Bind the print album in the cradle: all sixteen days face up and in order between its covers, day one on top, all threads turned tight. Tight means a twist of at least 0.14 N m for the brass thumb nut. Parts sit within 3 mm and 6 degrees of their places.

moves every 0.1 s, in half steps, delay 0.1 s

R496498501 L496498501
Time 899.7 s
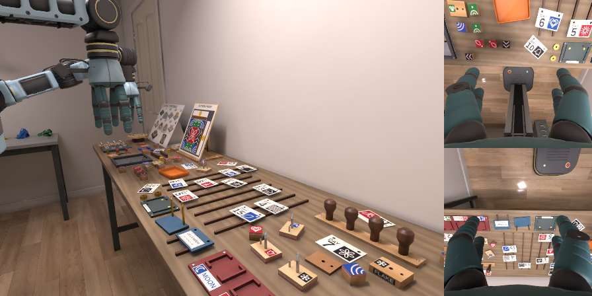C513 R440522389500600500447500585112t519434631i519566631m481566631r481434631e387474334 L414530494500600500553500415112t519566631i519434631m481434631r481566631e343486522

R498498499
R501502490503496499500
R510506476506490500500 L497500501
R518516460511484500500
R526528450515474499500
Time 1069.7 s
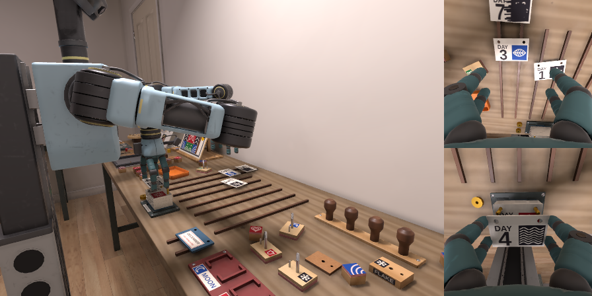C513 R446573439499600500551500414085t519449631i519551631m481551631r481449631e505526392 L500564506499600501556501417094t519555631i519445631m481445631r481555631e427509527

R507508505
R505508504
R502510501
R500512500
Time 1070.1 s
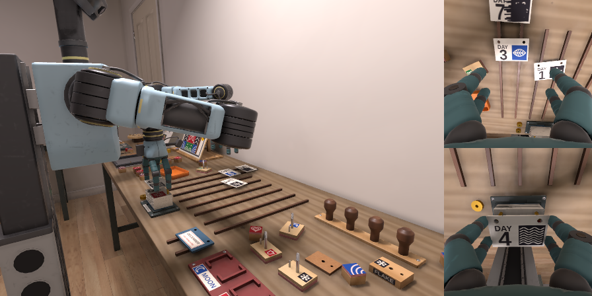C513 R448574440499600500551500414085t519449631i519551631m481551631r481449631e505526391 L500564506499600501556501417094t519555631i519445631m481445631r481555631e427509527

R499514497
R498514499
R498512499
R498508499
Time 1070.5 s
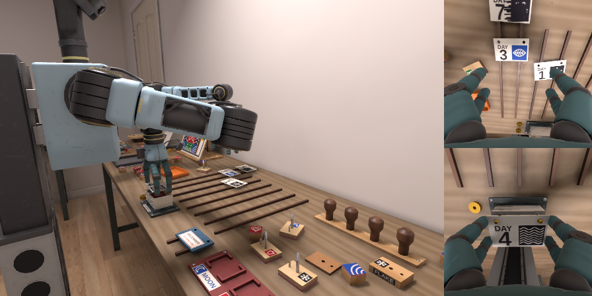C513 R448577440500600500551500414085t519449631i519551631m481551631r481449631e505527391 L500564506499600501556501417094t519555631i519445631m481445631r481555631e427509527

hold
hold
hold
R498510499
R499518497t500505500i500491501m500492501r500508501
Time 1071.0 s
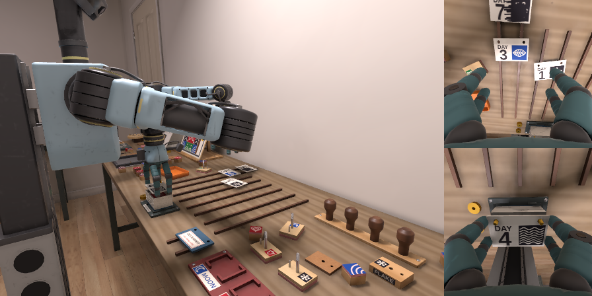C513 R448577440500600500551500414085t519449631i519551631m481551631r481449631e505527391 L500564506499600501556501417094t519555631i519445631m481445631r481555631e427509527

R499518497t500502500i500497500m500497500r500503500
R498512499t500499500i500501500m500501500r500499500
Rt500497500i500503500m500503500r500497500
R498502499t500496500i500504500m500504500r500496500
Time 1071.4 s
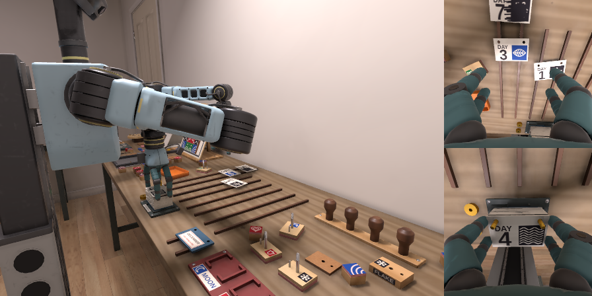C513 R448580440500600500551500414087t519449631i519552631m481552631r481449631e505529390 L500564506499600501556501417094t519555631i519445631m481445631r481555631e427509527

Rr500497500
Rm500501500
hold
Rr500499500
hold
R498484499m500501500 L504506508
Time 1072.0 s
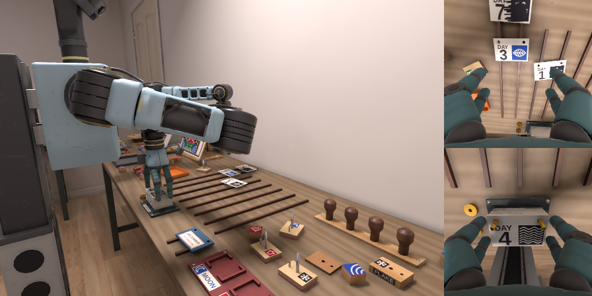C513 R448581440500600500551500414094t519445631i519555631m481555631r481445631e505529390 L500564506499600501556501417094t519555631i519445631m481445631r481555631e427509527

R498458499 L511518523
R511436493500506500500 L519542536
R536424481500516500500 L521568543
R568434464500528500500 L517578538
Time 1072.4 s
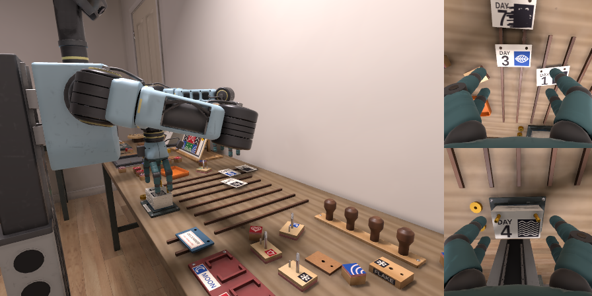C513 R449573440499600500549500413094t519445631i519555631m481556631r481445631e506526391 L503568510499600500556501417094t519555631i519445631m481445631r481555631e428511526

R594458450500536500500 L509572522
R610482441500544500500t500512500i500488500m500488500r500512500 L504552508
R615494436498546499500
R618496435498548499500t500512500i500488500m500488500r500512500
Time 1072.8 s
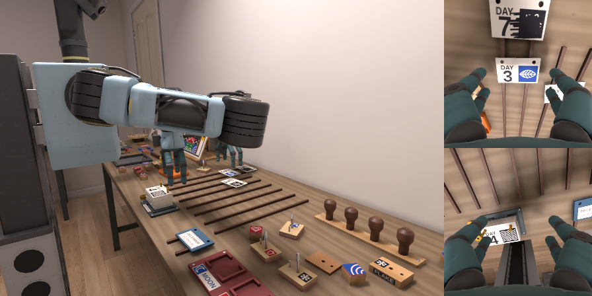C513 R465566432499600501529501404085t519450631i519551631m481551631r481449631e509521373 L505580514499600500556501417094t519555631i519445631m481445631r481555631e429516523

R619496433499548497500t500510500i500489500m500489500r500511500
R617496431499550497500t500505500i500495500m500495500r500505500
R613496425499550497500t500504500i500495500m500495500r500505500
R607496417498550499500i500498500m500498500r500502500
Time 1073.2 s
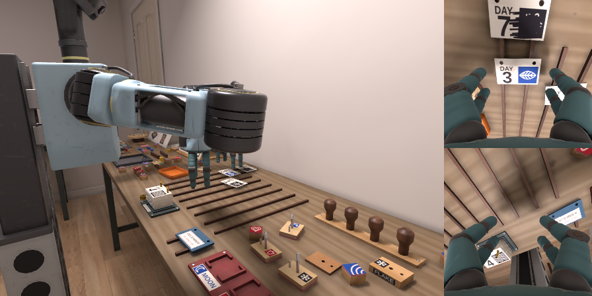C513 R485566421499600501501501400063t519461631i519540631m481541631r481460631e504517349 L505581514499600501556501417094t519555631i519445631m481445631r481555631e429516523

R601496410499552497500t500505500i500492500m500492500r500507500
R592496401499552497500t500502500i500497500m500497500r500503500
R584496394499552497500t500506499i500492499m500492499r500508499
R576496387498552499500t500498500i500502500m500501500r500499500 L496500501
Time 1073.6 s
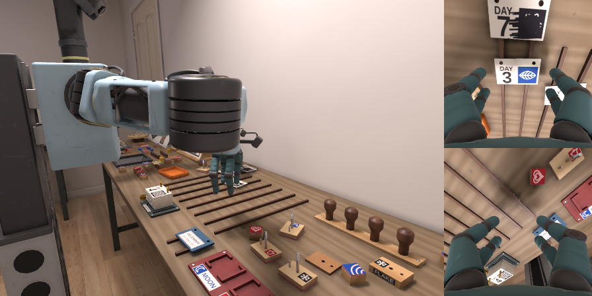C513 R503565405499600501471501404055t519465631i519535631m481536631r481464631e494512331 L505581514499600501556501417094t519555631i519445631m481445631r481555631e429516523

R566494383498550499500t500498500i500502500
R557494378498550499500
R550494375499548497500
R542496373498548499500e424476457
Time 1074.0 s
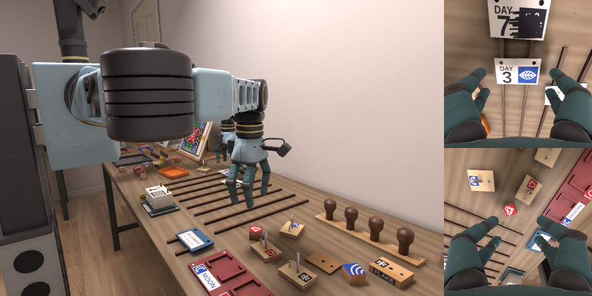C513 R515565385499600501443500418057t519463631i519536631m481536631r481464631e480507318 L505581514499600501556501417094t519555631i519445631m481445631r481555631e429517523

R538496371498548499500e428482464
R536496373498548499500e439488475
R535496375498546499500
R531496386498542499500
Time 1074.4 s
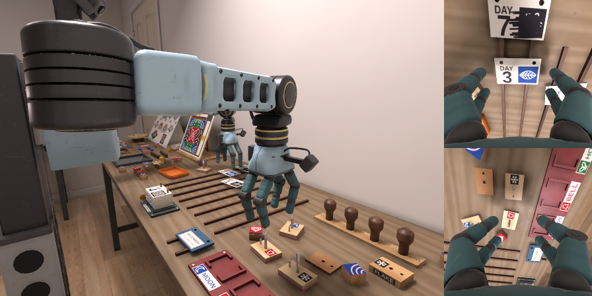C513 R522564363499600501422500437057t519463631i519537631m481536631r481464631e467503312 L505581514499600501556501417094t519555631i519445631m481445631r481555631e429517523

R524496407498534499500
R515496438498524499500
R507496468
R501498490
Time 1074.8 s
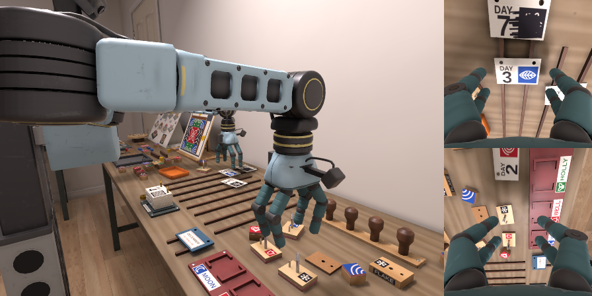C513 R527564347499600501411500454057t519463631i519537631m481536631r481464631e460501310 L505581514499600501556501417094t519555631i519445631m481445631r481555631e429517523

hold
hold
hold
L498518499
L496538499
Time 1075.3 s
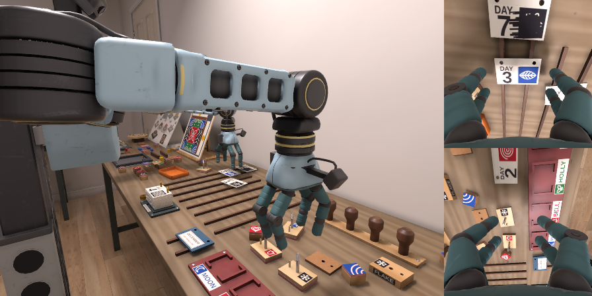C513 R527564347500600501411500454057t519463631i519537631m481536631r481464631e460501310 L505581514499600501556501417094t519555631i519445631m481445631r481555631e429517523

L496554499
L496556499
L497542501
L496524501t500495500i500505500m500505500r500495500
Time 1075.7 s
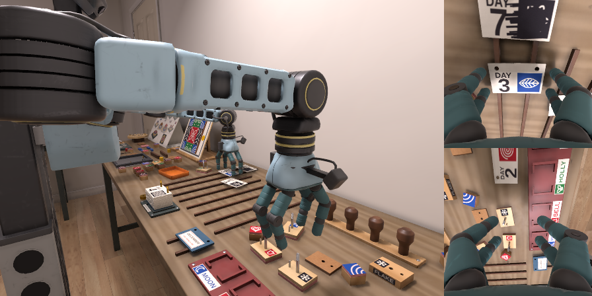C513 R527564347500600501411500454057t519463631i519537631m481536631r481464631e460501310 L505590514499600500556501417094t519555631i519445631m481445631r481555631e430520522

L497508501
Lt500495500i500505500m500505500r500495500
Lt500495500i500506500m500505500r500494500
Lt500497501i500505501m500505501r500495501
Lt500493501i500510501m500510501r500490501
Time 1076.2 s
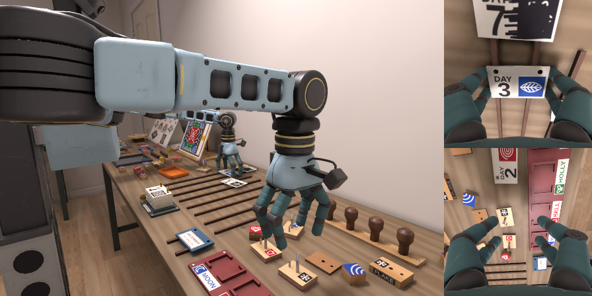C513 R527564347500600501411500454057t519463631i519537631m481536631r481464631e460501310 L505592514500600500556501417087t519551631i519448631m481448631r481551631e430522521

Lt500493501i500512501m500512501r500488501
L497500501t500492501i500511501m500511501
L497494501
L497470501
L494440498
L484410484501502498500
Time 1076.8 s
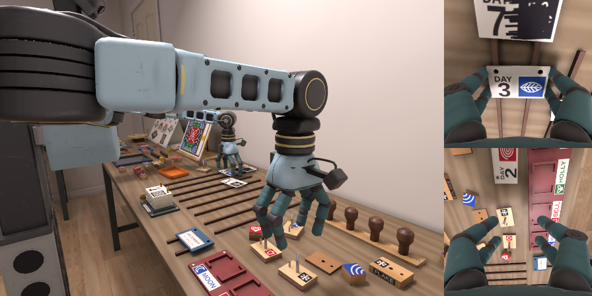C513 R527564347500600501411500454057t519463631i519537631m481536631r481464631e460501310 L505591514499600500556501417085t518551631i519449631m481449631r481551631e430521522

L468396464
L446410437500502500500
L428438414e471470530
Re502504501 L417468399499502502500e472482524
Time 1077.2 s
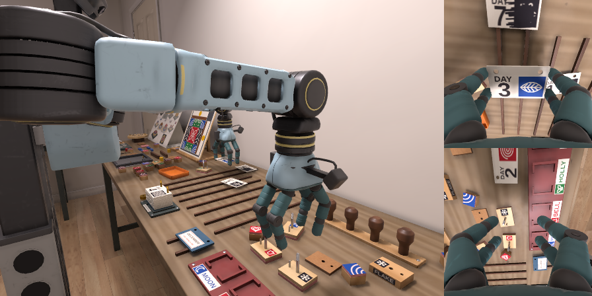C513 R527564347500600501411500454057t519463631i519537631m481536631r481464631e460501310 L501575509501600501555501417085t518551631i519449631m481449631r481551631e426514527

L410488393
L409498390497504501500
L409500390
L409500390
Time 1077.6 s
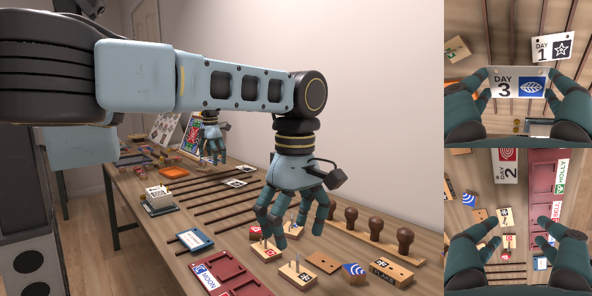C513 R527564347500600501411500454057t519463631i519537631m481536631r481464631e460501310 L487571491501600502554501416085t518551631i519449631m481449631r481551631e421512531

L407500389499502504500
L407500389499502504500
L407500389499504502500
L410500388
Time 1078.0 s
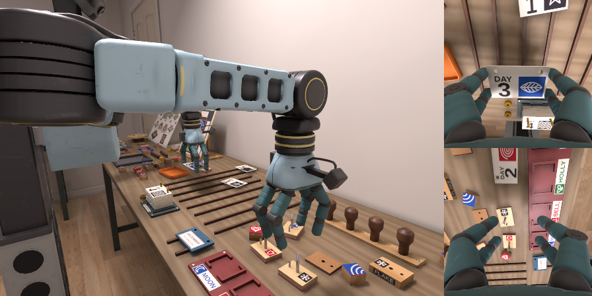C513 R527564347500600501411500454057t519463631i519537631m481536631r481464631e460501310 L471571472501600501553501415085t518551631i519449631m481449631r481551631e423513530

L408500387
L409500390497502501500
L410500393
L425504410497502501500
